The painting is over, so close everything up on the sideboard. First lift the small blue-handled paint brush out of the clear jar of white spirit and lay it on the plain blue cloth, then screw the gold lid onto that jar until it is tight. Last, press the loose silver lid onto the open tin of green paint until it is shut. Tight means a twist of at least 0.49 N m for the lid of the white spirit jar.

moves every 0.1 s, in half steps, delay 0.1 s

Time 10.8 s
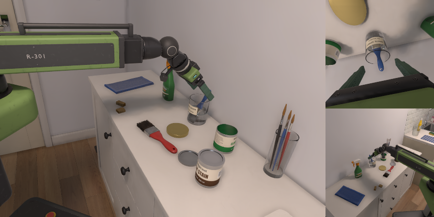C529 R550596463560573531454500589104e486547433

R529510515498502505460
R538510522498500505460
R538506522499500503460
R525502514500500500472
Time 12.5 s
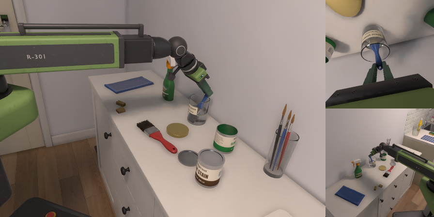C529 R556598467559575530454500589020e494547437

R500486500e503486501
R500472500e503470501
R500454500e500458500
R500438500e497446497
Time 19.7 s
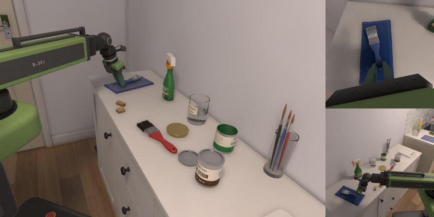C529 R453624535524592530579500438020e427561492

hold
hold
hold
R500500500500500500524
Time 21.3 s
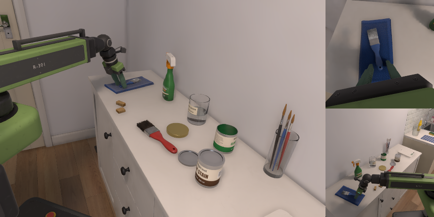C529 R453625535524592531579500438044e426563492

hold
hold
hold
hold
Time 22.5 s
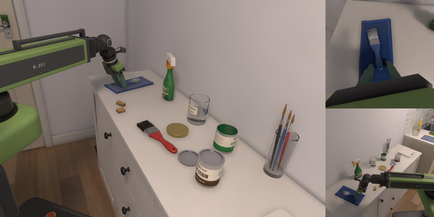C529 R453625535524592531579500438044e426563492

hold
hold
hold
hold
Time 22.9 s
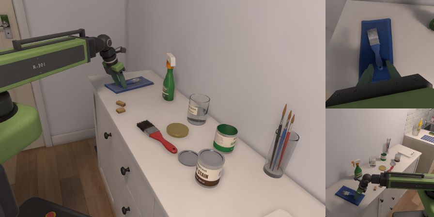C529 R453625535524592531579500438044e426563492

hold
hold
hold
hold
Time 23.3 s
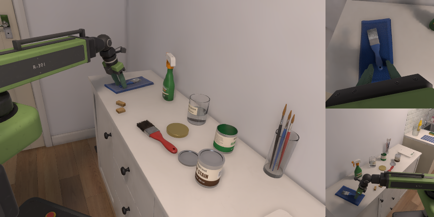C529 R453625535524592531579500438044e426563492

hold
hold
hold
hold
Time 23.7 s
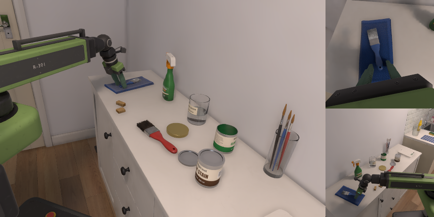C529 R453625535524592531579500438044e426563492

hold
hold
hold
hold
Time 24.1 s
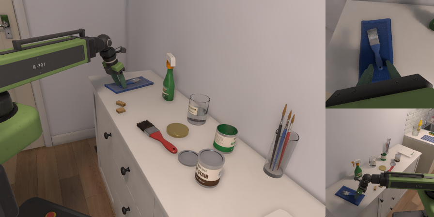C529 R453625535524592531579500438044e426563492

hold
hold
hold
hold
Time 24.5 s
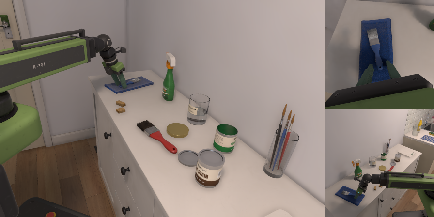C529 R453625535524592531579500438044e426563492

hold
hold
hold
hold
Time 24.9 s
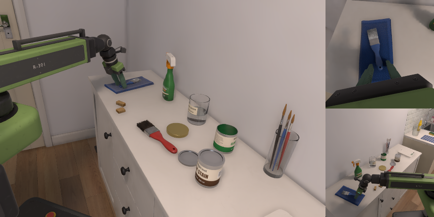C529 R453625535524592531579500438044e426563492

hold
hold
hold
R500498500
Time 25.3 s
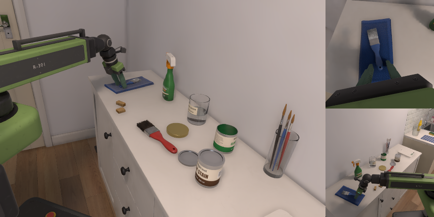C529 R453625535524592531579500438044e426563492

R500490500e500490500
R500482500e500482500
R500482500e500482500
hold
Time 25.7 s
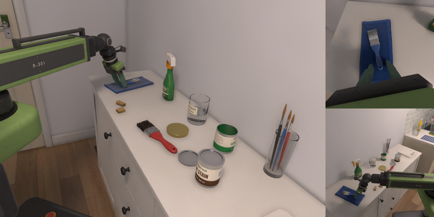C529 R453624535524592531579500438044e426562492

hold
hold
R501498502
R504492511507506495500
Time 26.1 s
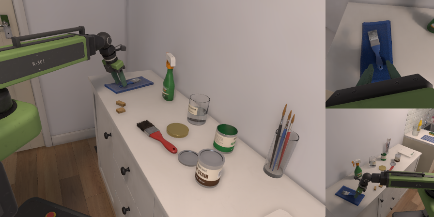C529 R453623535524592531579500438044e426561492

R513482518515514488500
R542472510519530482500
R574466487519544478500
R607470449516558481500
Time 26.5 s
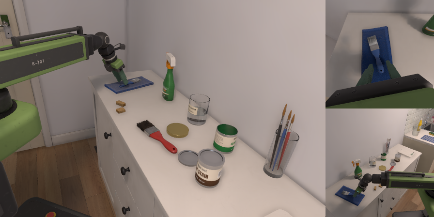C529 R457620537533588534572500431044e425561491

R624478415511564485500
R626488386506568493500
R622496369501568497507
R613502357499570503500
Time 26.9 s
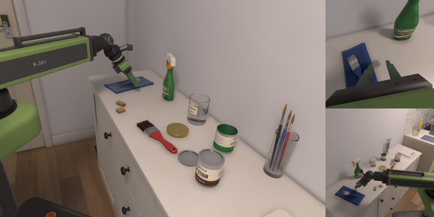C529 R476617524549583525544501410044e429561486

R605506352497570503520
R598506346498570505500
R593506343497570503533
R590502342496570501500
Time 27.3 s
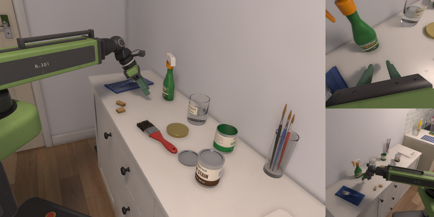C529 R491618503553584508512501401044e441561478

R588498341497568499540
R588492341496562495527
R586488342495558491526
R584482342493554488500
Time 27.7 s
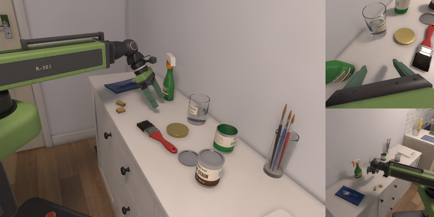C529 R507617475552584486472501404097e453561468

R580480344492550486504
R571478354491542486500
R560478370491534488500
R545482398492526490500
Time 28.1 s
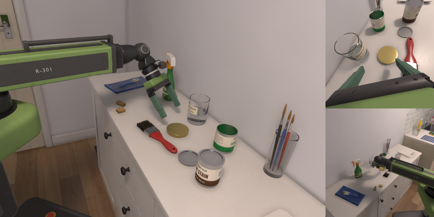C529 R520615451551580469448501415107e464561458

R531486424493518492500
R519490454
hold
hold
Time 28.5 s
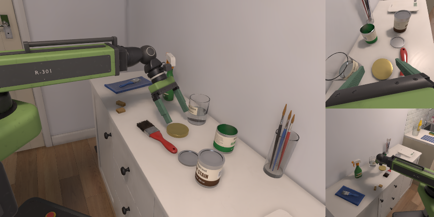C529 R525613439551577462440500420107e469561451

R501498497500502500500
R500500500
hold
hold
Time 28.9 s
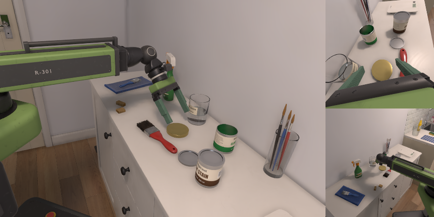C529 R525612438551577461439500421107e470561451

R500512500505500507500
R500528500512500515500
R500546500521500526500
R501556502526500535500
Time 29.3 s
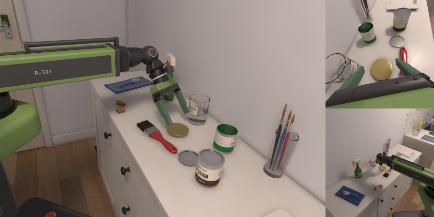C529 R525615438547580464439500421107e471561450

R501558502531500542500
R501554502533500543500
R500544500535500542500
R498534501533500543500
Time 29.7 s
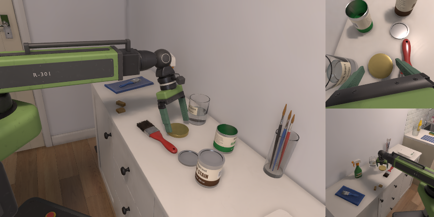C529 R525624439528594478439500421107e482561443

R500524500532500539500
R501516502528500534500
R500508500521500526500
R500504500516500520491
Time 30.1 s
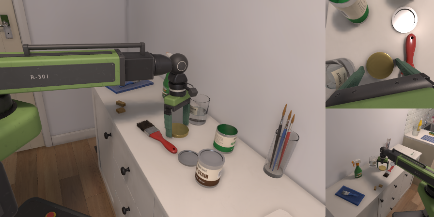C529 R525628439507600495439500421107e495561434

hold
R500500500
hold
R500500500501500502479
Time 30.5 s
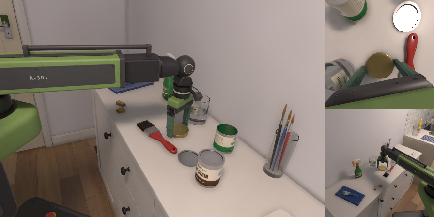C529 R525628438500600500439500421098e501561431

R500500500
hold
hold
hold
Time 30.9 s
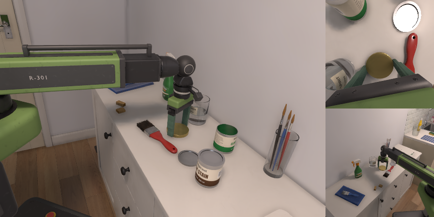C529 R525628439500600501439500421088e501561431

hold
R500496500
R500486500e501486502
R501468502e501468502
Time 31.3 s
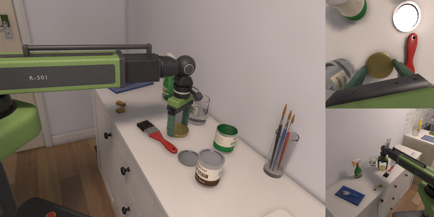C529 R525628438500600500439500421088e501561431

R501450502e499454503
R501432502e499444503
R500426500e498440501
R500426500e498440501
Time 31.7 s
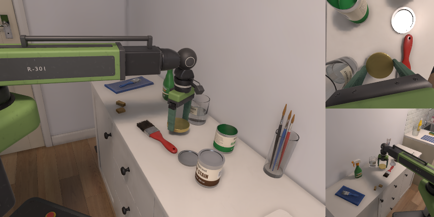C529 R525620439500600500439500421089e501555431

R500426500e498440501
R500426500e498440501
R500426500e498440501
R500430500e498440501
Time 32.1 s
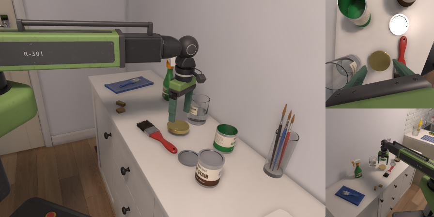C529 R525610439500600500439500421085e501545431

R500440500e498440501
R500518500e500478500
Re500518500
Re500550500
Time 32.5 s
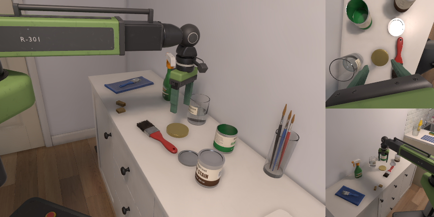C529 R525603439500600500439500421077e501536431

hold
hold
R500504500500500500530
hold
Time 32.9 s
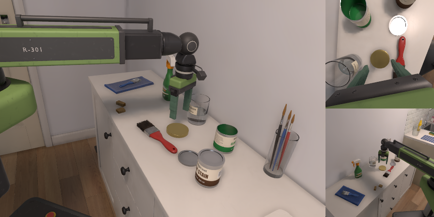C529 R525609439500600500439500421077e501542431

hold
hold
hold
hold
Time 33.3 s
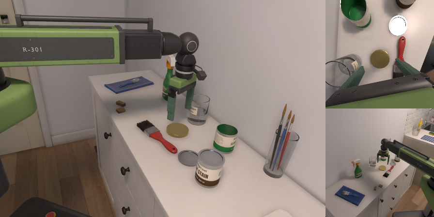C529 R525609439500600500439500421107e501542431

hold
hold
R500504500
R500516500e500516500
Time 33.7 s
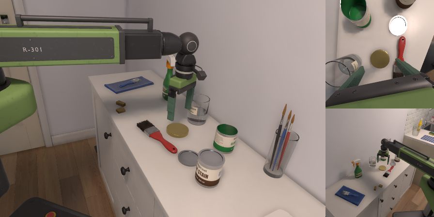C529 R525609439500600500439500421107e501542431

R500534500e500534500
R500554500e500548500
R501568502e500558500
R501574502e500560500
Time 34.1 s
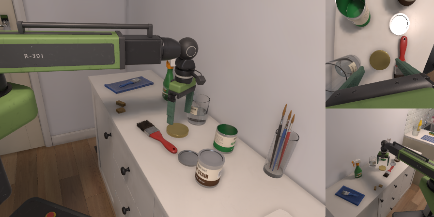C529 R525613439500600500439500421107e501546431

R501574502e500560500
R500570500e500560500
R500560500e500560500
R500542500e500542500
